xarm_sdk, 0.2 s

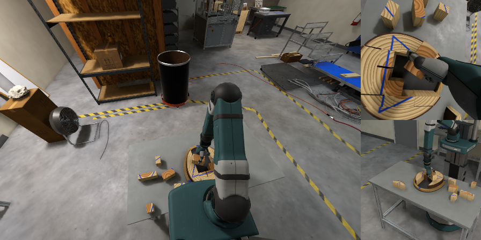R 377 -70 117, -26 -55 -80, 34 72 -60, 0, tips 86 68 80, 23 53 77, 5 52 79. Base. Camera 17 163 976, 65 -8 -76, -12 -99 0
arm.set_servo_cartesian([376.5, -70.1, 117.5, -143.0, -0.1, 155.1])
arm.set_gripper_position(0)
arm.move_thumb(86.2, 67.9, 80.0)
arm.move_index(22.6, 52.7, 77.0)
arm.move_middle(4.9, 52.3, 79.3)
base.move(0.0, 0.0, 0.0)

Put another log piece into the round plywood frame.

arm.set_servo_cartesian([386.9, -81.6, 116.7, -143.0, -0.1, 175.8])
arm.move_thumb(75.5, 75.5, 81.0)
arm.move_index(22.4, 52.9, 76.9)
arm.move_middle(4.9, 53.0, 79.7)
